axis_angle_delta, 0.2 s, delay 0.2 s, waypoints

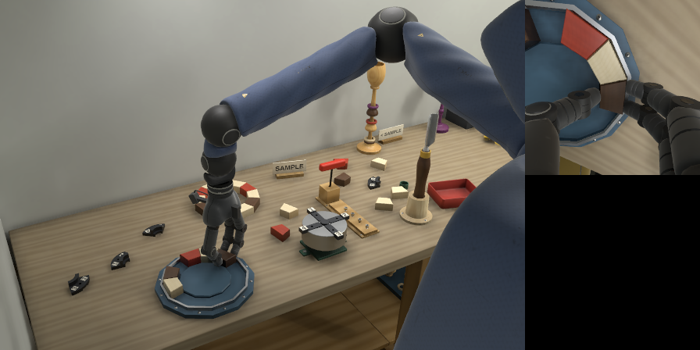R 727 151 862, 1 -1 -100, 47 -89 1, 29, tips 0 -26 176, 15 25 178, -15 25 178. Base. Camera -275 655 1717, 74 -46 -49, -53 -85 0

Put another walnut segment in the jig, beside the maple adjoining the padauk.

position: 0.0 0.0 0.2; rotation: 0.23 0.96 0.17 0.1; gripper: 3.2; thumb: 0.0 -0.3 0.0; index: 0.0 0.2 0.0; middle: 0.0 0.2 0.0
base: 0.0 0.0 0.0
